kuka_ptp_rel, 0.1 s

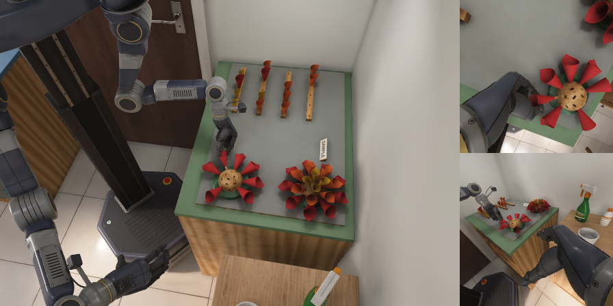R joints 17 44 -11 45 65 -104 -47, 501 -123 174, -55 42 -72, 52 85 10, 96, tips 15 -12 123, 21 106 124, 4 106 125, -13 107 122, -28 104 102. L joints 53 -13 -7 105 20 -87 57, 333 289 58, 37 -71 -59, -5 -65 76, 9, tips 15 -30 124, 15 -63 125, 7 -45 63, -10 -43 56, -22 -42 51. Torso joints 698. Base. Camera 899 -103 1066, -45 34 -83, 65 76 -5

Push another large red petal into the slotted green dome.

L: PTP_REL {A1 -0.16, A2 0.32, A3 -0.28, A4 -0.24, A5 -0.14, A6 -0.17, A7 0.54}
L: GRIP(0.0)
